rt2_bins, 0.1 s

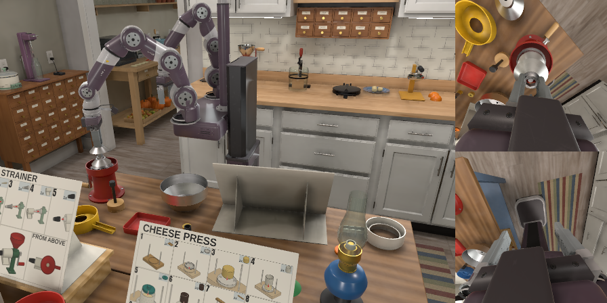R 282 -36 1107, 0 0 -100, 0 -100 0, 94. L 369 421 1031, -1 -1 -100, 50 -87 0, 27. Base. Camera -609 1532 1588, 31 -86 -40, -94 -33 -1

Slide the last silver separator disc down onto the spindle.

0 128 128 128 128 128 128 0 128 128 126 128 128 128 255 128 128 128
